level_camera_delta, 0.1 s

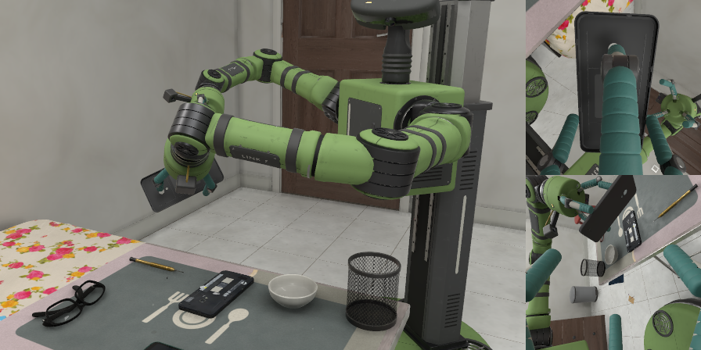R -133 217 1106, 2 38 -92, -83 53 20, 102. L -150 265 918, -21 56 80, -82 -54 16, 86. Camera 446, 0 27 96, 100 0 0

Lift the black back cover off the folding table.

R495510483496517489500 L517479562532478485498
